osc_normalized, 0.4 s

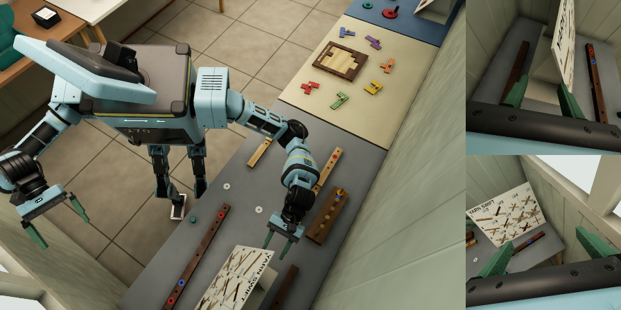R 534 -122 434, 63 53 -57, 64 -77 0, 110. L 507 469 196, 68 -38 -63, -48 -88 1, 52. Base. Camera 746 382 1240, -50 -6 -86, -5 100 -4

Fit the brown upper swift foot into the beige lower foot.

[0.000, 0.000, 0.000, 0.000, 0.000, 0.000, -1.00, 0.000, 0.000, 0.000, 0.000, 0.000, 0.000, 0.05, 0.011, 0.020, -0.036]
